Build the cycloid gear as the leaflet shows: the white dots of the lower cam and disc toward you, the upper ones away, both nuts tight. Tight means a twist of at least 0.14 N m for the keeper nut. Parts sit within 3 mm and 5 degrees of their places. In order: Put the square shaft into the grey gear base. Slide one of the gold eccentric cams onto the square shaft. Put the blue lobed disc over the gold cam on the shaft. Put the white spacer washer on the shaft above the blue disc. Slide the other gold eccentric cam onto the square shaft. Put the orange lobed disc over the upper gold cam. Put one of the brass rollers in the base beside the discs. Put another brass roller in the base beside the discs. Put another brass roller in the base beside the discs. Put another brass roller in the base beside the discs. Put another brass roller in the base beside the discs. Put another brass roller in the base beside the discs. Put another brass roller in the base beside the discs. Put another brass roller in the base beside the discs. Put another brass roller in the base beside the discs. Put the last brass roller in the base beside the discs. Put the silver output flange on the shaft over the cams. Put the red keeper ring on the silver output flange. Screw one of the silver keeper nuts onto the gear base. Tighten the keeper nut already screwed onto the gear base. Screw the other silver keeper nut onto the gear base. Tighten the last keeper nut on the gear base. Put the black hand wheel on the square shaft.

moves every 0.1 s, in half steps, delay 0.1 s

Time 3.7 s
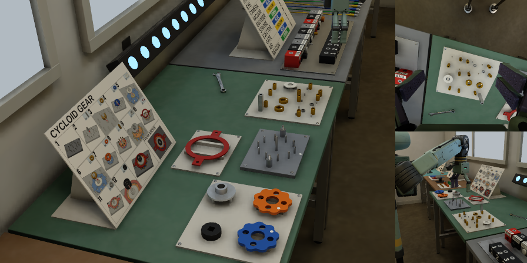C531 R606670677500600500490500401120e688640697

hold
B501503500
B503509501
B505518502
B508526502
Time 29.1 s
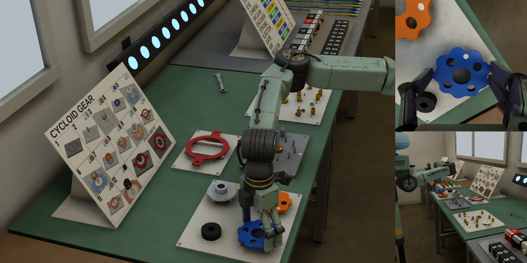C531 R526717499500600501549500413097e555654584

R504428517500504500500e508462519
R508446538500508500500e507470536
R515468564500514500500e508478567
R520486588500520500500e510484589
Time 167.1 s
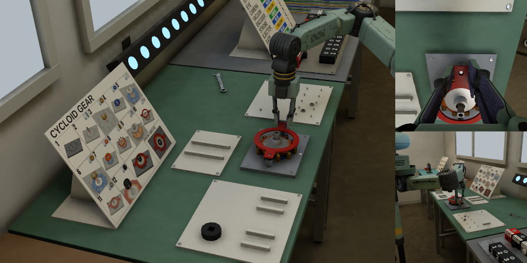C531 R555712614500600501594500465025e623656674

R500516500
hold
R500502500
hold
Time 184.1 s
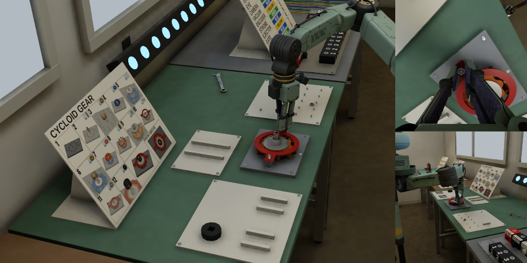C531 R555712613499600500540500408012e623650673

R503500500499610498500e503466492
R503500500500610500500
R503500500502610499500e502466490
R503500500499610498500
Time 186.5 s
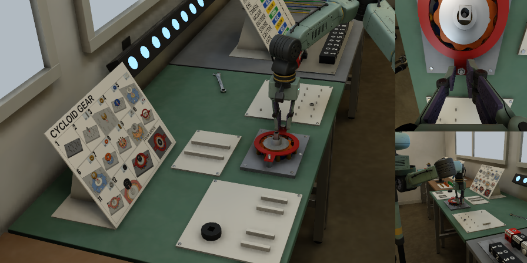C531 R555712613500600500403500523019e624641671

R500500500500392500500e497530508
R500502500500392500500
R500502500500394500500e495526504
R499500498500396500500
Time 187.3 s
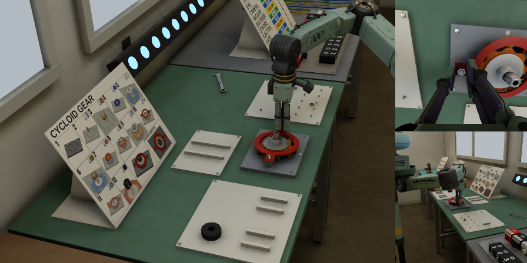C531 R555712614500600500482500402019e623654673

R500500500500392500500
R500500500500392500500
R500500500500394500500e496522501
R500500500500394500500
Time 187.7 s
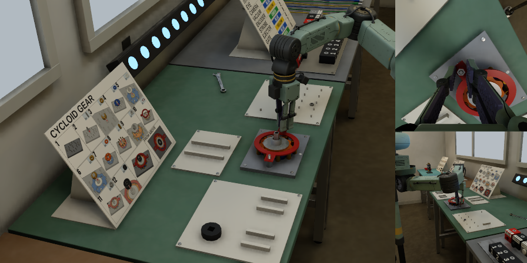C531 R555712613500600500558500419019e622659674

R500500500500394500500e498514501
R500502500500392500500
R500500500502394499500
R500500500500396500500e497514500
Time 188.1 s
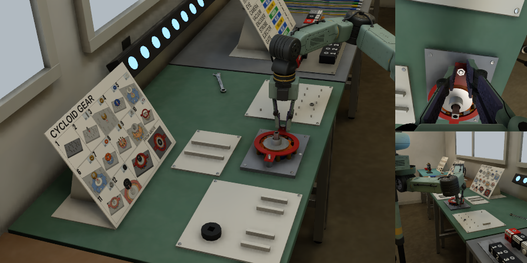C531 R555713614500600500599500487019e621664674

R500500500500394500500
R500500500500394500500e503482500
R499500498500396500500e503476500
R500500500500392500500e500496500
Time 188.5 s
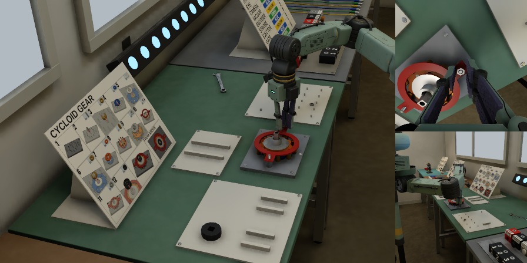C531 R555713613500600500579500561019e621664674

R500502500500398500500
R500500500500416500500e497512500
R502500499500440500500
R500500500500468500500
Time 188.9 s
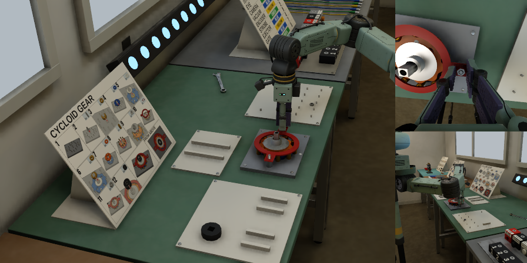C531 R555713613500600500516500599019e620665674

hold
hold
R500498500500500500488
hold
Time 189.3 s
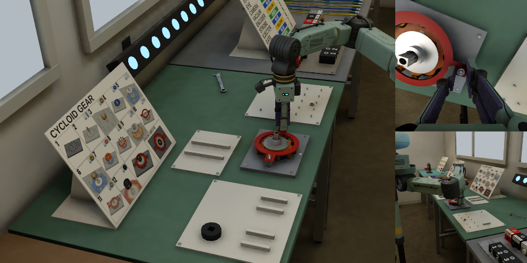C531 R555713613500600500502500600020e620666674

R500500500
hold
hold
hold
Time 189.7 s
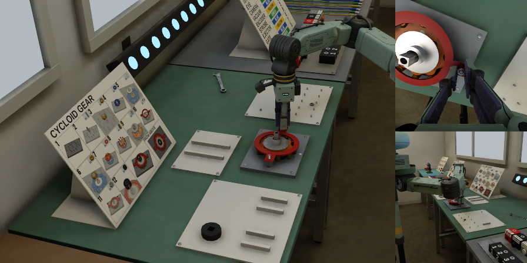C531 R555712613500600500502500600012e620666674

R501500502500504500500
R501500502500522500500
R501500502500546500500e502488499
R501500502500576500500
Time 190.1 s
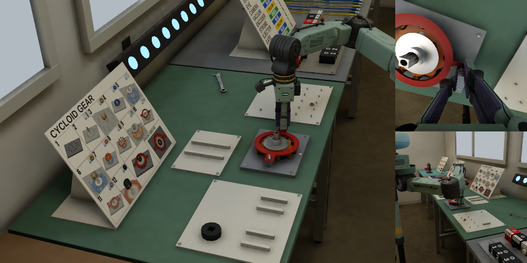C531 R555712613500600500508500600011e620666674

R501500502500598500500
R501500502502604499500e503480500
R501500502502606499500
R501500502502608499500e506474500
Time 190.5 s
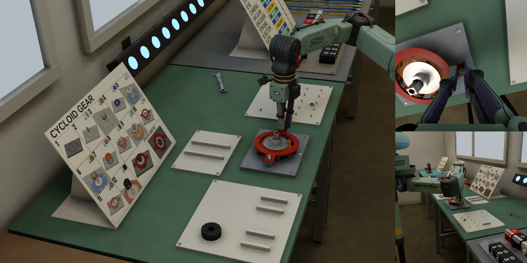C531 R555713613500600500568500573011e621663674

R501500502500608500500
R503500500500608500500e503478497
R503500500502606499500
R503500500502610499500e503472497
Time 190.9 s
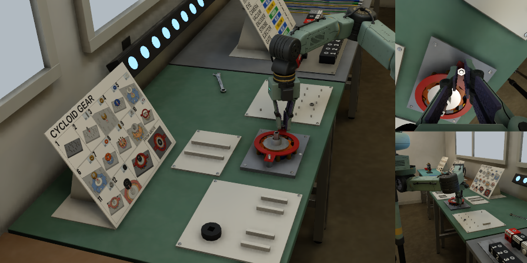C531 R555713613500600500600500502011e622658674

R503500500500608500500
R503500500500606500500e505472496
R503500500500606500500
R502500499500608500500e505470496
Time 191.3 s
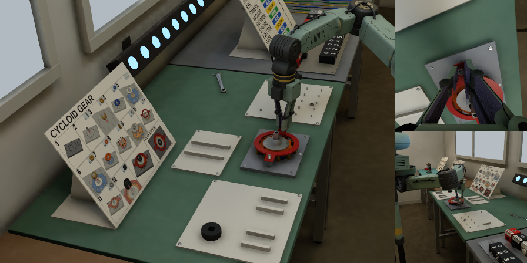C531 R555713613500600500570500429011e623653673

R502500499499606498500
R502500499499608498500e502470493
R502500499500604500500
R502500499500606500500e503468492
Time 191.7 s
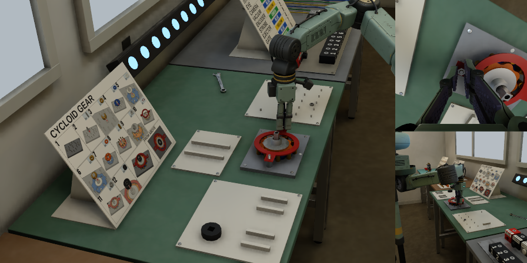C531 R555713614500600500496500400011e624647672

R502500499500608500500
R500500500500606500500
R500500500500608500500e499496498
R500500500500608500500
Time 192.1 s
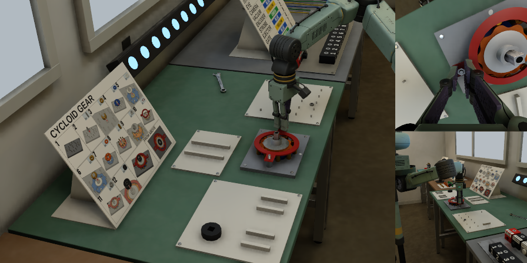C531 R555713613500600500425500434011e624641671

R500500500500604500500
R500500500500608500500
R500500500500602500500e502490496
R500500500500584500500e500510503
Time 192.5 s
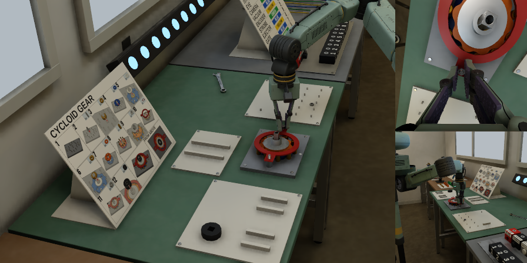C531 R555713613500600500400500509011e624638670

R500500500500560500500
R500500500500532500500
hold
hold
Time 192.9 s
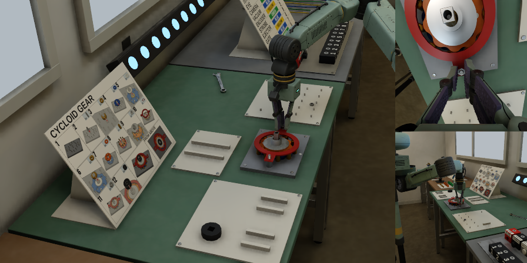C531 R555713613500600500415500553011e624639670

R500500500500500500514
R500500500500500500508
hold
hold
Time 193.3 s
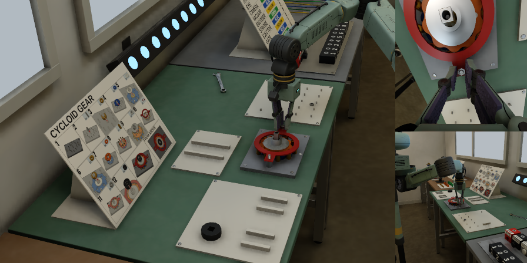C531 R555713613500600500416500554019e624639670

R500500500500496500500
R500500500500478500500
R500500500500454500500
R500500500500426500500
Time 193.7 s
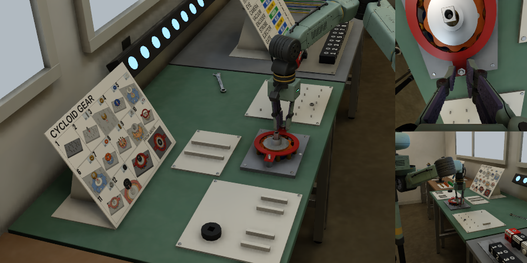C531 R555713613500600500412500548019e624639670

R500502500500406500500e499524508
R500502500500396500500
R500500500500394500500
R500500500500392500500e494532505
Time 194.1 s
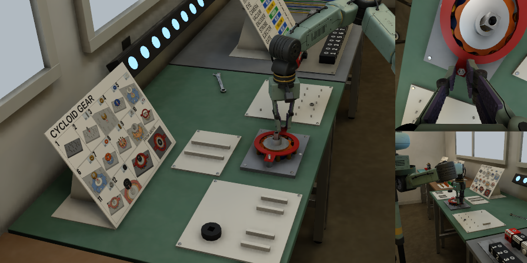C531 R555713613500600500401500484019e624645672

R500500500500394500500
R500500500500394500500e494524502
R500500500500396500500
R500500500500392500500e497520503
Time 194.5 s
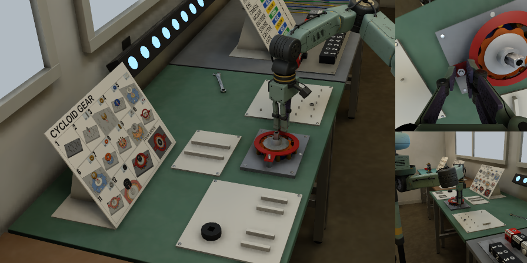C531 R555713613500600500443500418019e623652673

R500502500500394500500
R500500500500394500500
R500500500500394500500e496518501
R500500500502394499500
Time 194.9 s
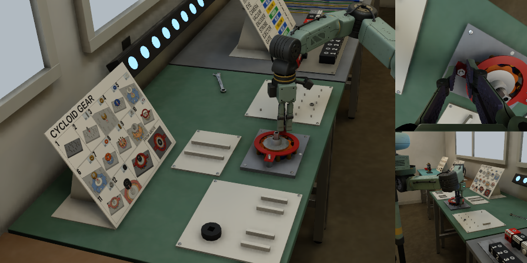C531 R555713613500600500520500402019e622658674

R500500500502394499500
R500500500500394500500e494520500
R500500500500394500500
R500500500500394500500e498518501
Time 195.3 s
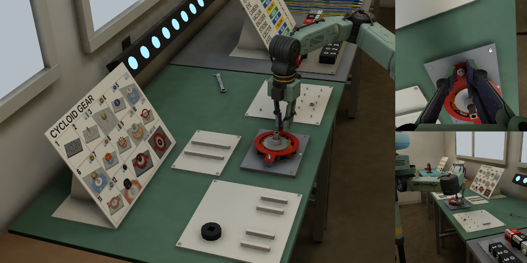C531 R555713613501600500585500447019e621662674

R500502500500392500500
R500500500500394500500e497516500
R500500500500396500500e496510498
R500500500500392500500e502482499
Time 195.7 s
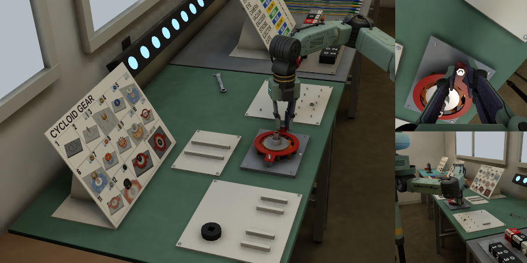C531 R555713614500600500597500524019e621666674

R500500500500392500500e506476500
R500500500500396500500
R500500500499396498500e497514500
R500500500500418500500
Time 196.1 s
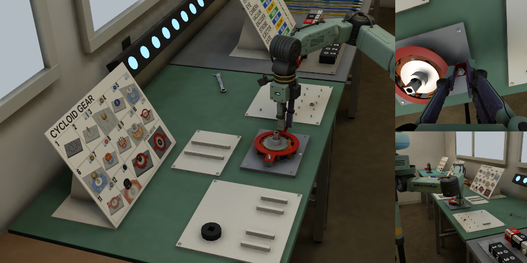C531 R555713613500600500549500587019e621664674

R500500500500440500500
R500500500500468500500
R500500500500488500500
R500500500500498500500
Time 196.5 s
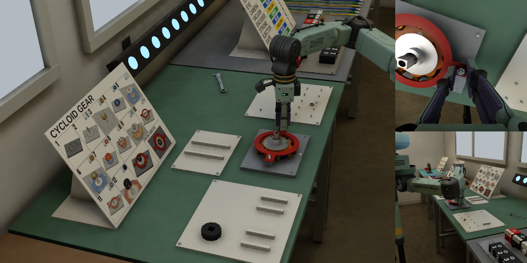C531 R555713614500600500505500600019e620667674

R500500500500502500489
hold
R500500500500500500500
R500500500
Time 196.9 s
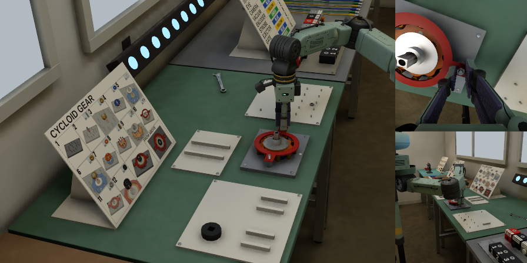C531 R555713613500600500505500600013e620667674

hold
R500500500500500500495
R500500500500504500500
R500500500500522500504e504490502
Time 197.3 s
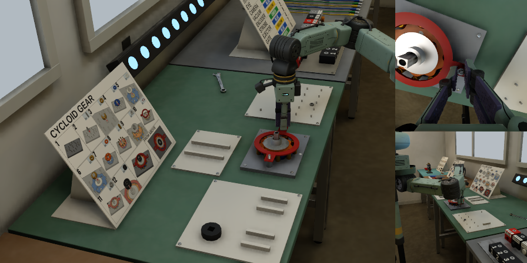C531 R555713613500600500504500600012e620667674

R500500500500546500500
R500500500500572500500
R500500500500594500500e502480499
R500500500500604500500
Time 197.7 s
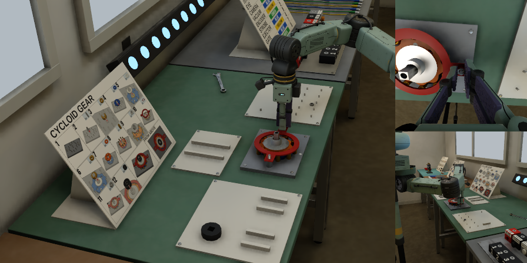C531 R555713613500600500537500593012e621665674

R501500502500608500500e504478499
R501500502500606500500
R501500502500604500500e503478497
R501500502502606499500
